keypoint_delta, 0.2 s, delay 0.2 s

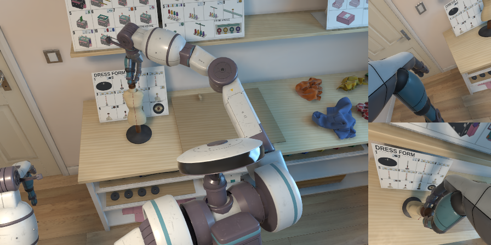R -247 948 1173, -14 89 -44, 27 46 84, 19, tips 22 39 153, 34 78 155, 9 78 154. L -582 1044 634, 0 100 0, 38 0 -92, 119, tips 22 14 152, 30 -130 154, 6 -130 154. Base. Camera 2150, 1 73 68, 100 -1 0

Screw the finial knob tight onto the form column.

R534499467427509584444495536t501511497i499493498m500494498 L500500500 B500500500
